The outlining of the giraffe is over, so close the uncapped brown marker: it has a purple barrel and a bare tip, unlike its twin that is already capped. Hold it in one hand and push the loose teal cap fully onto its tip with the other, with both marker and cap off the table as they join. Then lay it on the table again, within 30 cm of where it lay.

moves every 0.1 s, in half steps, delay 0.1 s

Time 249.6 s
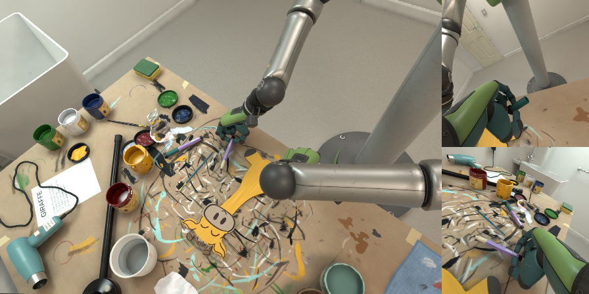C559 R481677360490596473406500534001t518535606i519558607m506544568r490541560l478540555e551609436 L532662319516599499458506410002t518467606i520444608m506456563r490459558l479459552e591604290

R500464500i501494497m500500497l500501498 L466478487518438501500t501493496i503513492
R500460500501498498500m500501498r500501498l500501498 L466490487518438503500t501492496i501506496r499499499
R499458502e483480516 L468498488517438506500i500504498r500499499
R499456502500496500500 L468500490516438508500t501489496i501508497
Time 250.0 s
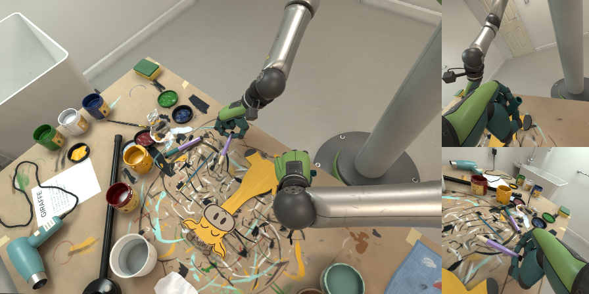C559 R481670360491596473406500533001t518535606i518558607m507544564r490542557l478542552e549607439 L525656317512598518500518402000t518464604i520452604m506455562r490459557l478458551e598604285

R502454501501492498500 L468500488516440510500t501488496i502509496r500499499
R505454503499486496500 L470502490515438512500t501488495i502510494
R510460509499480496500 L471504491513438512500t501487494i502511493e567518480
R515472512501476496500 L471504492511438513500t501487493
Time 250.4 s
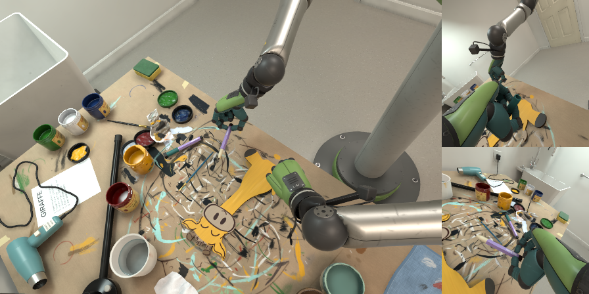C559 R481660360494596472404502528001t518535606i518558607m507545564r490543557l478542551e546603444 L518655315494595531542531414000t518462605i520452606m506455562r490458556l478458551e610609280

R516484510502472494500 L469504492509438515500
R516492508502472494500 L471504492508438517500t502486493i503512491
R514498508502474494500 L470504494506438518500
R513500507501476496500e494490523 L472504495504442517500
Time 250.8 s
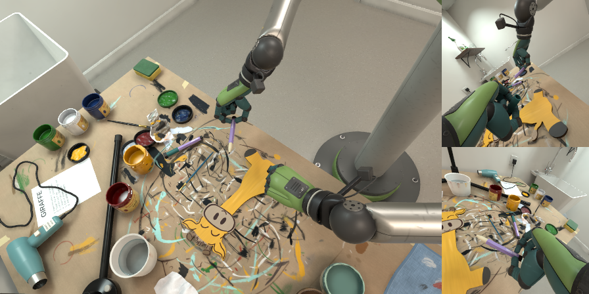C559 R485656363503596473400505509001t518535606i518558607m507545564r490543557l478542551e544601452 L510656313471591530571542444000t518462606i520452607m506455562r490457556l478458551e622612278

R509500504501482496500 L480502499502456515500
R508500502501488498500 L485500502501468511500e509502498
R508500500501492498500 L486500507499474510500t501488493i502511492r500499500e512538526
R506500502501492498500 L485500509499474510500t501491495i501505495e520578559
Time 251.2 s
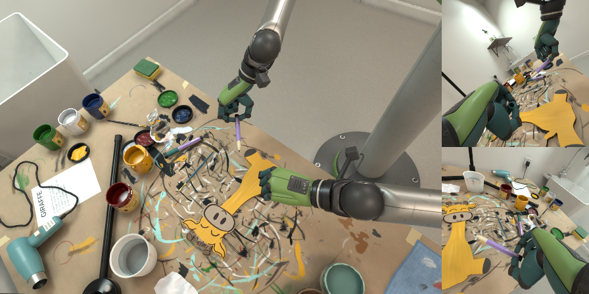C559 R488656364509596474400507495001t518535606i518558607m507545564r490543557l478542551e543599456 L505656312453586519581550471000t518462606i520452607m506455562r490457556l478458551e627612276

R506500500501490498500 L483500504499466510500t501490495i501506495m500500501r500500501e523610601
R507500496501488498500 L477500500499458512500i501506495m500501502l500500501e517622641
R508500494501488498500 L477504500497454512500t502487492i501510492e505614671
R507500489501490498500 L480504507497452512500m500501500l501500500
